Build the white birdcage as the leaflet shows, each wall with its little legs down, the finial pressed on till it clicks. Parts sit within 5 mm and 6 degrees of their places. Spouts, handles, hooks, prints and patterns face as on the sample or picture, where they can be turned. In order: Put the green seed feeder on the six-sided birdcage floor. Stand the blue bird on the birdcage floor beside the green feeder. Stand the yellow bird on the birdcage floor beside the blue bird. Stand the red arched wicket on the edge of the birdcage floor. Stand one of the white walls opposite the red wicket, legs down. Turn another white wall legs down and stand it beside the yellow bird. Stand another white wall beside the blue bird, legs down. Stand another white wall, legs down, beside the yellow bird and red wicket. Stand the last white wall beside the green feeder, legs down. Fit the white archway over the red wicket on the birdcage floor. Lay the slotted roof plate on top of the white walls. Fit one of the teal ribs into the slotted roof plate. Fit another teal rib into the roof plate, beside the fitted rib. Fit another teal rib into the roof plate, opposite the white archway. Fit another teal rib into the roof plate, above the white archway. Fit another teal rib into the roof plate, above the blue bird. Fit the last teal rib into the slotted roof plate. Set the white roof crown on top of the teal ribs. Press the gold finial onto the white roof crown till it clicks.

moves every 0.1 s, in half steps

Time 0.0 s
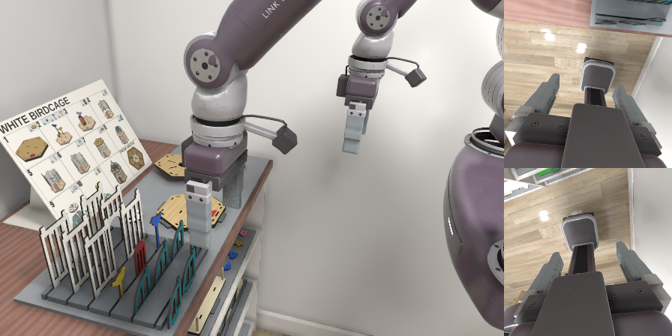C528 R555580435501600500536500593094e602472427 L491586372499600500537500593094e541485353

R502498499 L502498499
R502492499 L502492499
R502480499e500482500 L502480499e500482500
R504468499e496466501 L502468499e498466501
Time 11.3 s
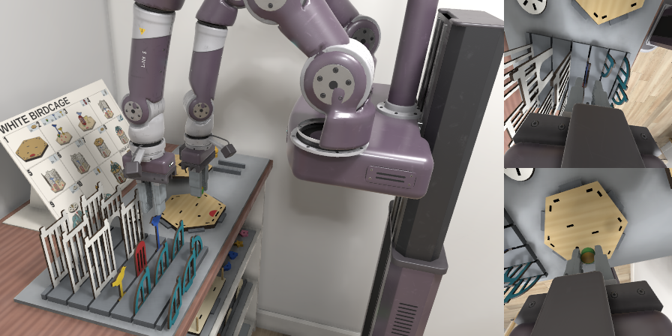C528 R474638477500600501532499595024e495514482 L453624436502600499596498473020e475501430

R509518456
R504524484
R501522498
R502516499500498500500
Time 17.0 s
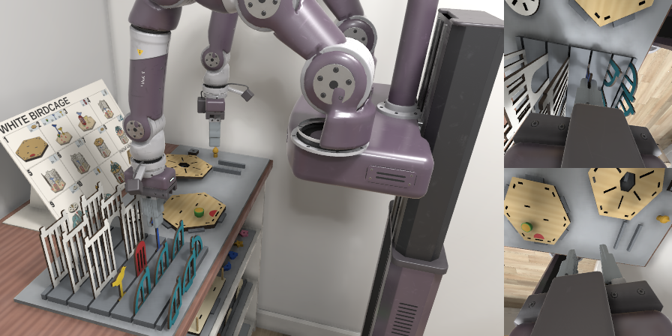C528 R482617515499600500489500599040e505493511 L453633437502600500596498472004e471509431

R514452573502482499500
R511460561502484499500
R508472543502488499500
R505482526501494498500
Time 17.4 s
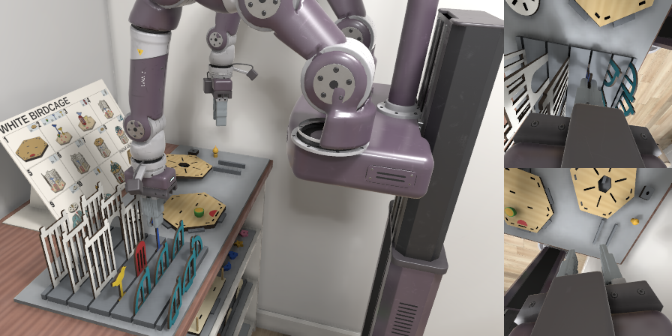C528 R484608529499600500477500597040e512487519 L453633437502600500596498472004e471509431

R503490512
R501496504
hold
hold
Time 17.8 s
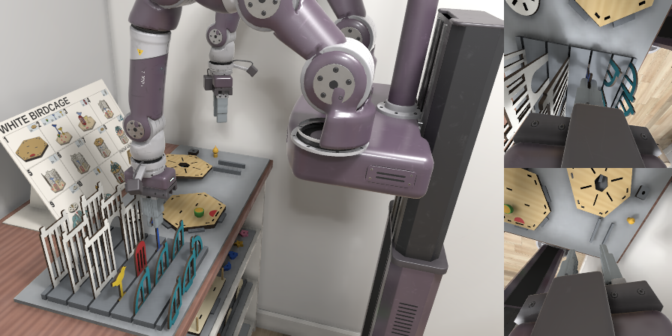C528 R484607530500600500476500597040e513487519 L453633437502600500596498472004e471509431

hold
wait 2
R501498498
hold
hold
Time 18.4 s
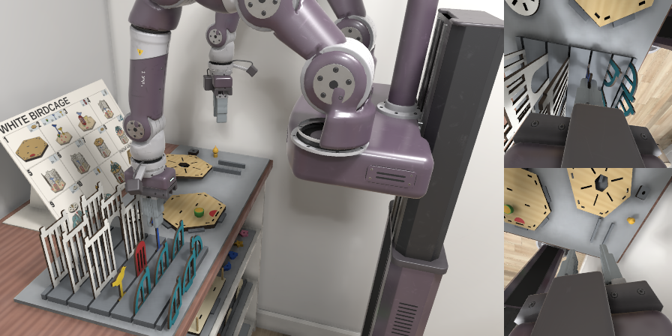C528 R484607530500600500476500597040e513487519 L453633437502600500596498472004e471509431

hold
L502488499
L503474503
L506460523
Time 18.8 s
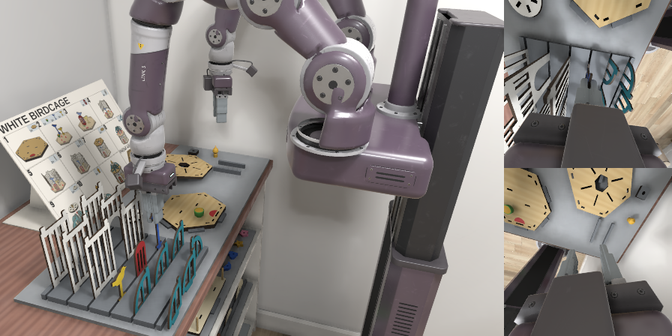C528 R484607530500600500476500597040e513487519 L454629438502600500596498472004e472507431

L513456546
L519464576501500502500
L522478595
L523484604
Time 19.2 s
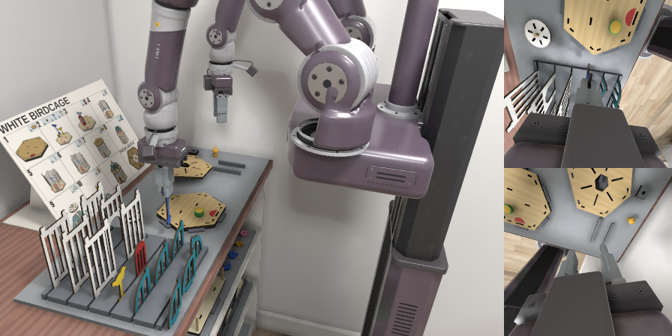C528 R484607530500600500476500597040e513487519 L457623455501600499596499472004e479501441

L523486604501498502500
L521494592
L518502572
L509512541
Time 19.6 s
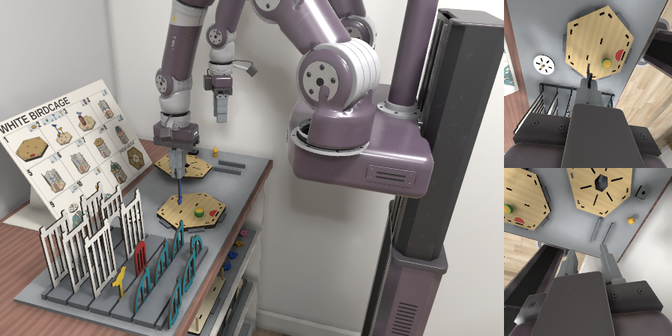C528 R484607530500600500476500597040e513487519 L461622473500600499596500473004e485503453

L504522513
L502522501
L501516498
L501508498
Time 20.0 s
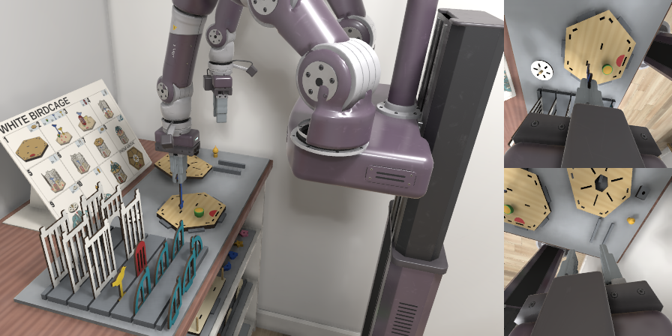C528 R484607530500600500476500597040e513487519 L461627474500600500596500473004e484507455

hold
hold
hold
L500504500
L499510502502500501500
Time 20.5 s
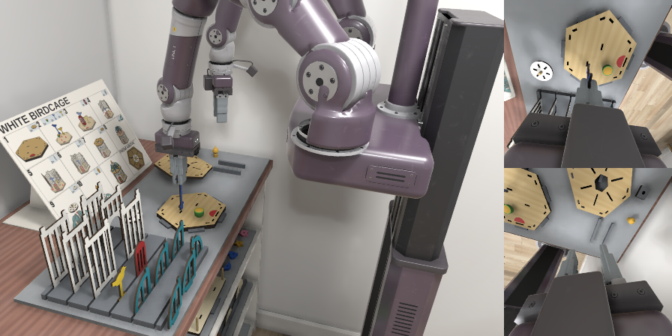C528 R484607530500600500476500597040e513487519 L461628474500600500596500473004e484508455

L499510502
L500510500
L500508500
L502506499
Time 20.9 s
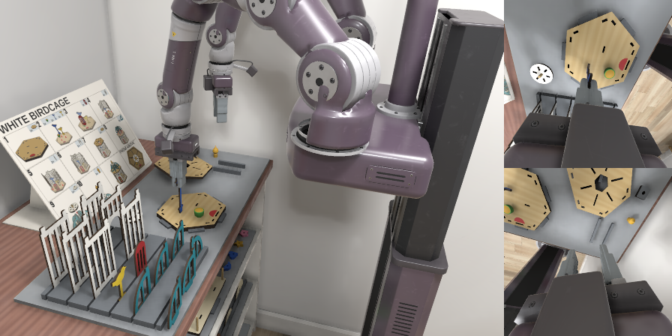C528 R484607530500600500476500597040e513487519 L460630475500600501596501473004e483510456

L502506499
L501506498
L501506498502502499500
hold
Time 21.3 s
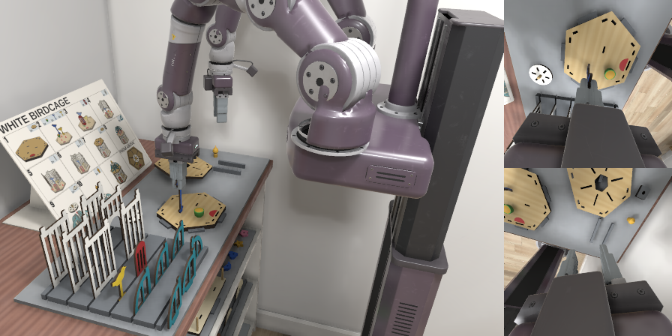C528 R484607530500600500476500597040e513487519 L461631475500600501596500472004e483511456

L502500499500500500500
hold
hold
L501506498
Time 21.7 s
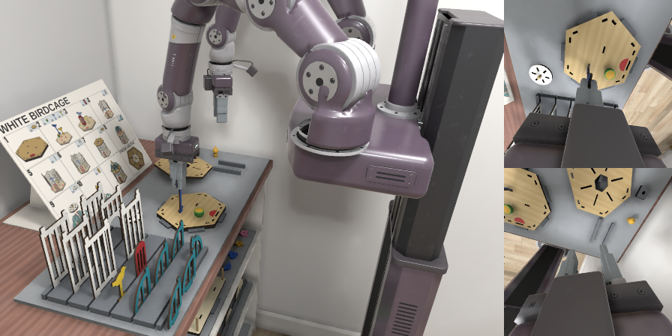C528 R484607530500600500476500597040e513487519 L461631475500600501596501472004e483511456

L501512498
L502514499
L502514499
L502512499
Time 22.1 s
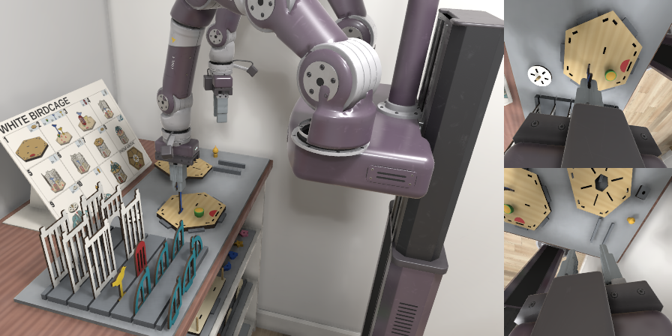C528 R484607530500600500476500597040e513487519 L460633475500600501596501472004e483512456

hold
R500500500 L501506498
L501502498
L504500499
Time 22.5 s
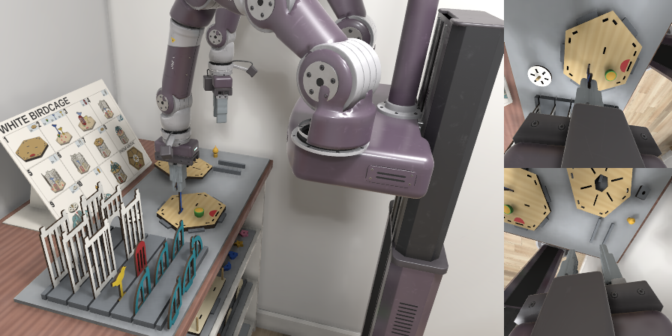C528 R484608530500600500476500597040e513487519 L460633475500600501596500472004e482512456

L504500499
R503498497501498502500
hold
R501498498500500500500
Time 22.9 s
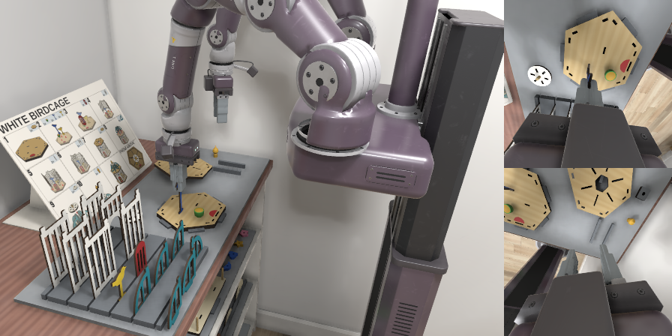C528 R484607530500600500475500597040e513487519 L461633475500600501596501472004e483512456

hold
hold
L502500499500500500517
R502498499
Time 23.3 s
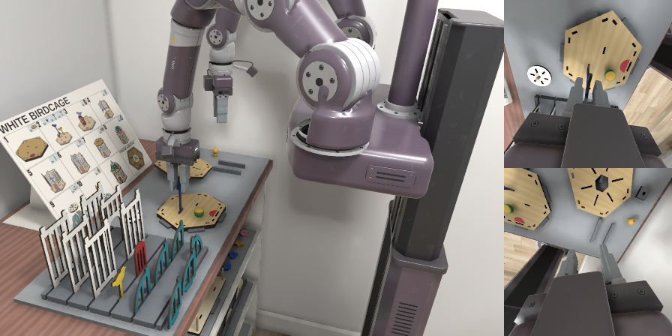C528 R484607530500600500476500597040e513487519 L461633475500600501596501472021e483512456

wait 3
R501498498
hold
hold
L501488498
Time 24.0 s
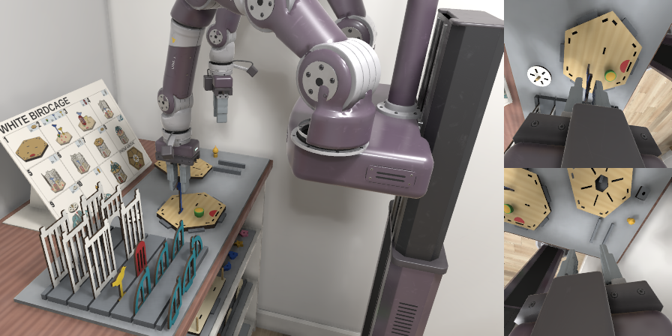C528 R484607530500600500476500597040e513487519 L461633475500600501596500472021e483512456

L501472496
L499452490
L496438478
L490444451
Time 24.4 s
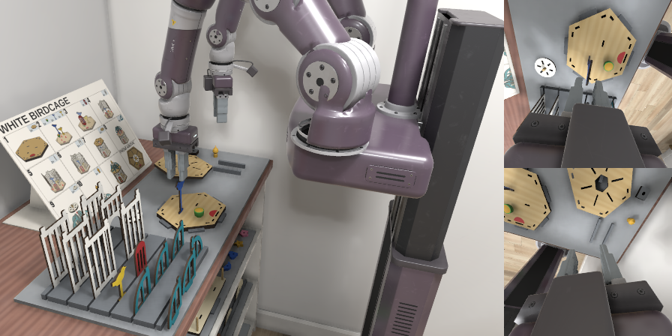C528 R484607530500600500476500597040e513487519 L460622472499600501596501472021e485504453

L485460423
L481484408
L479502400
L477508396500498500500
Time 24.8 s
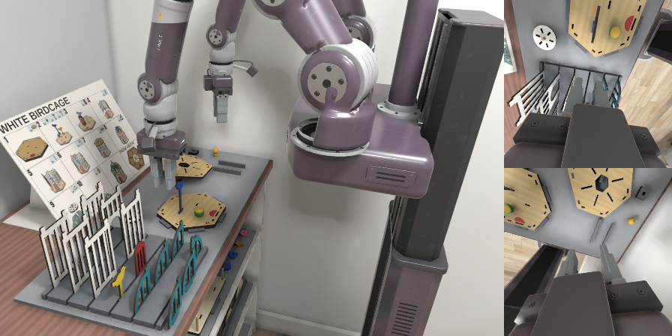C528 R484607530500600500476500597040e513487519 L455619452500600501596501472021e481498440

L478510398
L478510398
L480510398
L480512398498498501500
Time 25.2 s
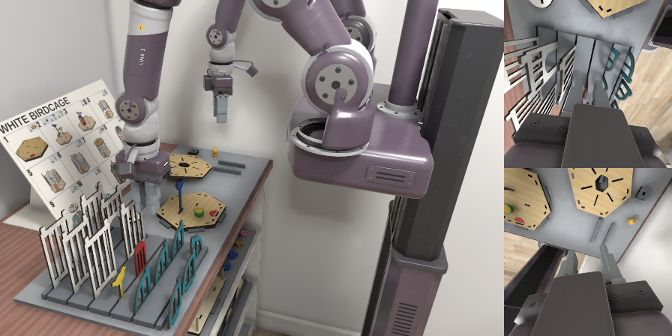C528 R484607530500600500476500597040e513487519 L450622429500600502596501473021e475499425

L477512396
L477510396
L479512400
L480518414
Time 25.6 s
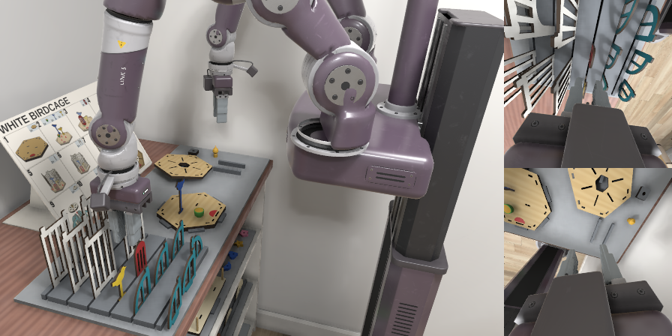C528 R484607530500600500476500597040e513487519 L445625408500600502596501474021e471502410

L487526431
L493528460
L498526486
L502514499
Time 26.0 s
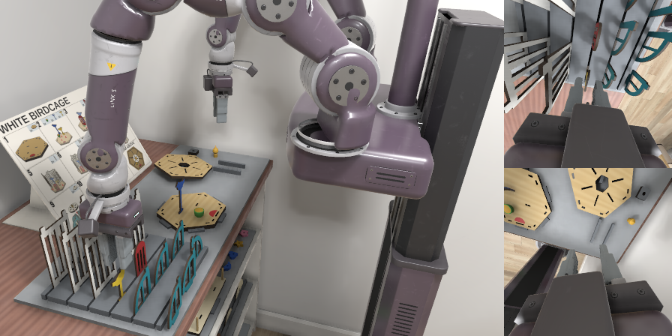C528 R484607530500600500476500597040e513487519 L444631400500600501597500474021e469508403

L502502501498498501500
hold
hold
L502510499498502501500
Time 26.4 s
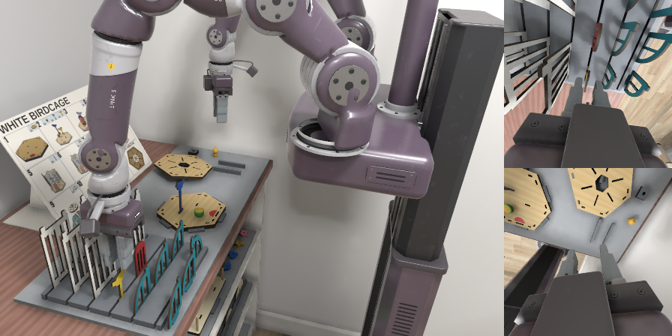C528 R484607530500600500476500597040e513487519 L444631401500600500597500474021e468508403

L502520499
Re500502500 L500522500501502502500e483520498
L500520500
L502512499
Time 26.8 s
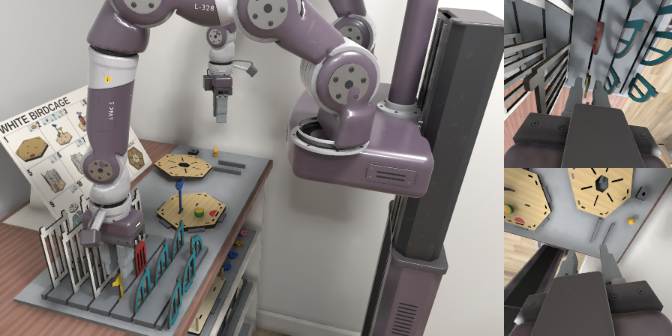C528 R484607530500600500476500597040e513487519 L444636401499600500596501473021e466512403

hold
hold
L504498501500500500480
hold
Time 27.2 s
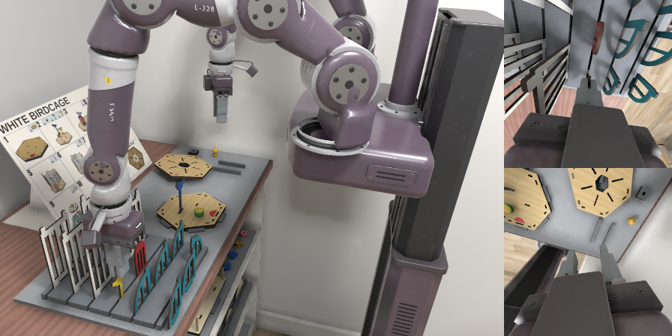C528 R484607530500600500476500597040e513487519 L444636401499600500596501473004e466513403

hold
hold
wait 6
L502488501
L502472501
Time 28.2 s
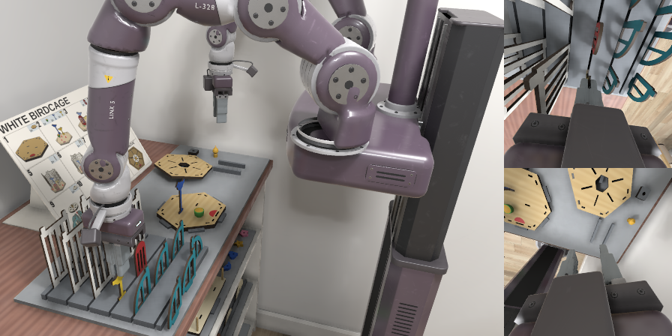C528 R484607530500600500476500597040e513487519 L444634401499600500596501473004e466512403

L501448502
L502428499
L502416501
L504414505
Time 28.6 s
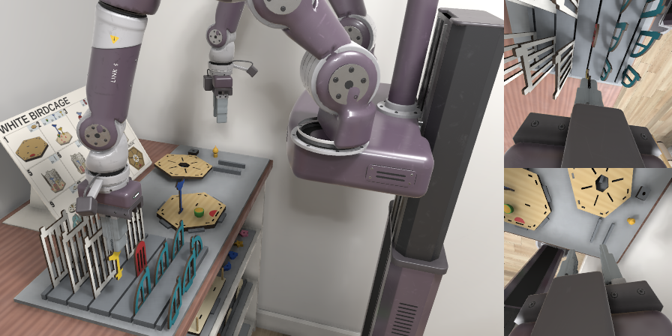C528 R484607530500600500476500597040e513487519 L444619401499600500596501473004e472500404

L508420521
L514430542
L523458568
L531486589
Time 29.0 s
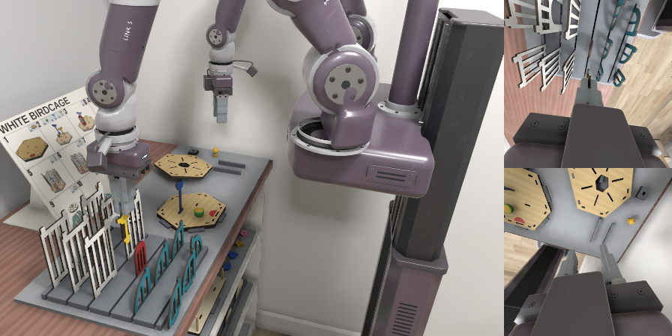C528 R484607530500600500476500597040e513487519 L447607412499600500596501473004e480488410

Re492496502 L534506599e507496533
L532514601
L532518601
L536520600
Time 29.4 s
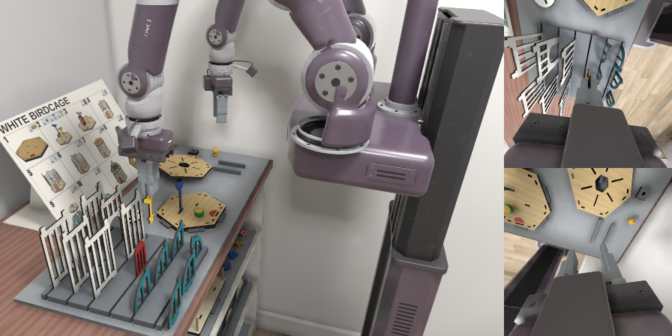C528 R484607530500600500476500597040e512487520 L454610434499600499596501473004e482489424

L536520600502500499500
L534518601
L536518598
L536520598
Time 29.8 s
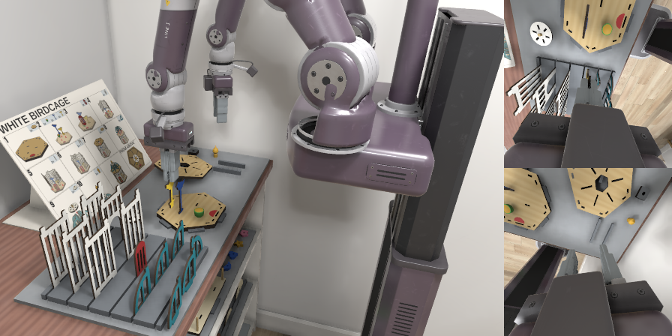C528 R484607530500600500476500597040e512487520 L461614456499600499596501473004e485493440

L534520599
L534520601
L534520601
L533524595
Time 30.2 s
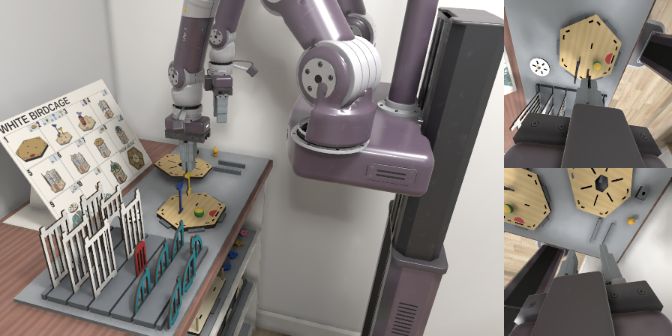C528 R484607530500600500476500597040e512487520 L468619478499600500596501473004e490499454

L526536572
L519546545502502499500
L510540522
L504530507502500499500
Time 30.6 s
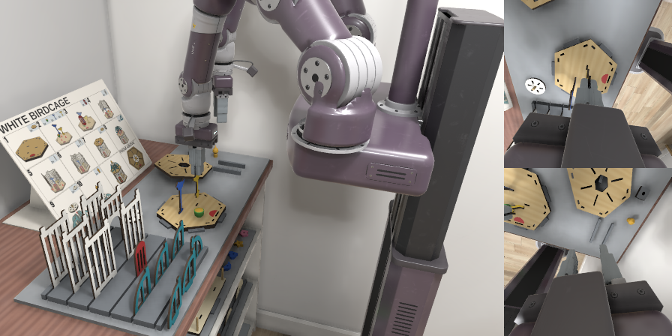C528 R484607530500600500476500597040e512487520 L471627487500600500596500472004e492508463

L502522499
L501516498
L501508498
hold
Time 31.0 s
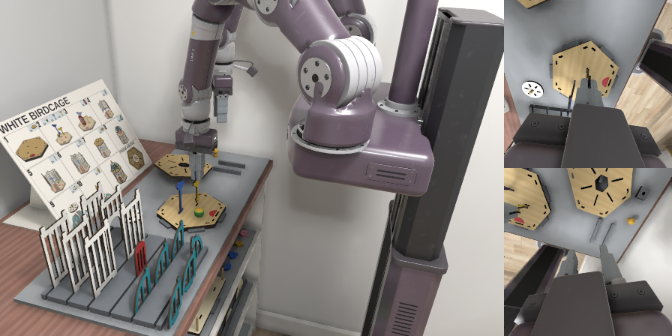C528 R484607530500600500476500597040e512487520 L471631487500600500596500472004e491511464

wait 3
L501498498
L501498496
hold
L501498498
hold
hold
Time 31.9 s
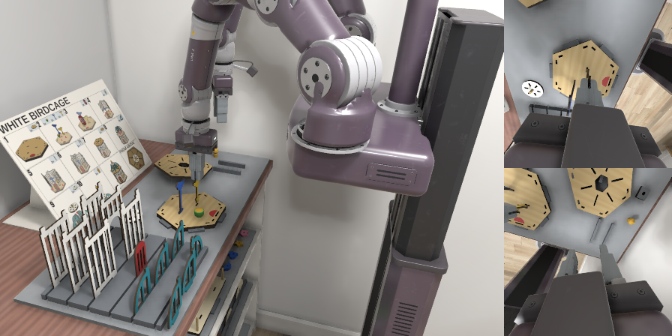C528 R484607530500600500476500597040e512487520 L471631486500600500596500472004e491511464

L501502498
L499506498
L500508500502502499500
L500508500
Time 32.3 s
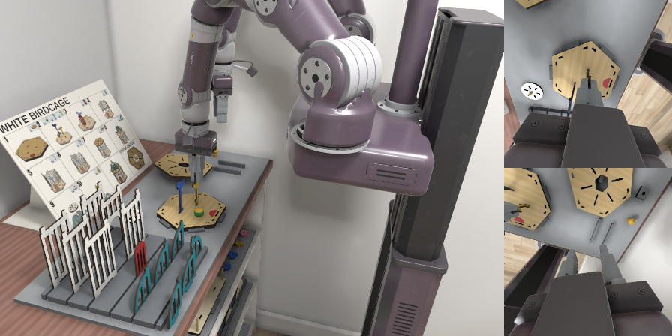C528 R484607530500600500476500597040e512487520 L471632487500600501596500472004e490512464

L501506498
L501504498
L501504498
L501506498
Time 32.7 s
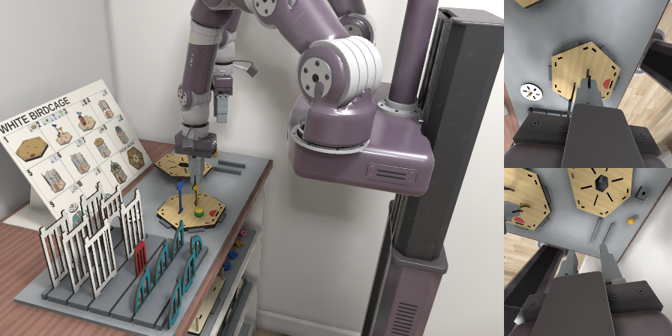C528 R484607530500600500476500597040e512487520 L471633486500600501596500472004e490513464

hold
hold
hold
L502506499
L502512499
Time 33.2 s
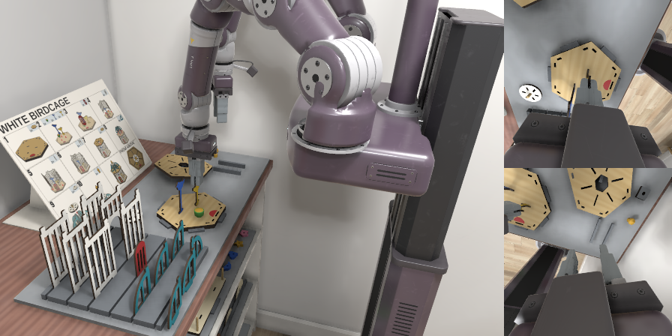C528 R484607530500600500476500597040e512487520 L471635486500600501596500472004e490514464

L501514498
L501514498
L503512497
L503510497
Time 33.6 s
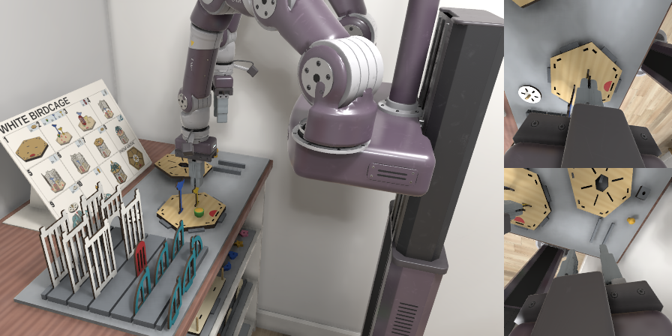C528 R484607530500600500476500597040e512487520 L471636486500600501596500472004e489515465

L503506497
L501500498
hold
hold
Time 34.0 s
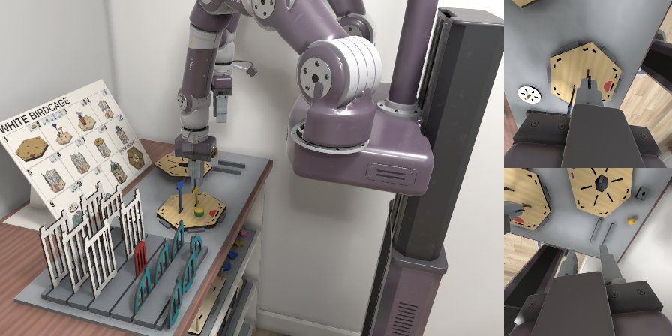C528 R484607530500600500476500597040e512487520 L470636487501600501596500472004e489515464

L503500497501500502500
hold
hold
L501500498500500500517
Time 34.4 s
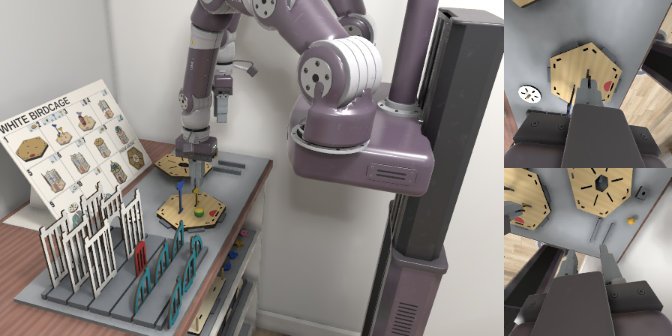C528 R484607530500600500476500597040e512487520 L471636486500600501596501472004e490515465

hold
hold
hold
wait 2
L502488499
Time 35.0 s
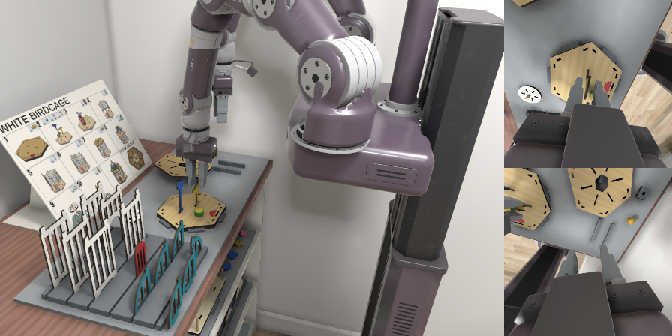C528 R484607530500600500476500597040e512487520 L471636486500600501596501472021e490515465

L501474498
L498454492
L495438481
L488440458
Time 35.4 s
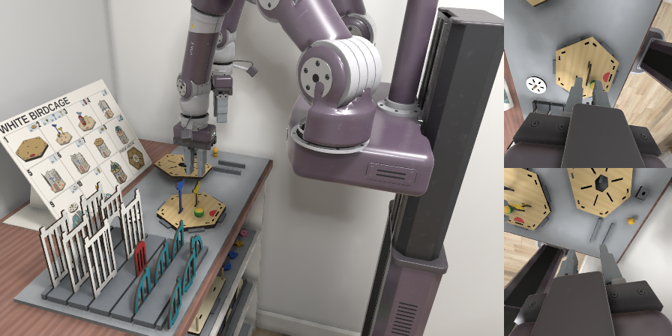C528 R484607530500600500476500597040e512487520 L470625484499600502596501472021e491507461

L482454434
L475474416
L472492406498498499500
L471502402
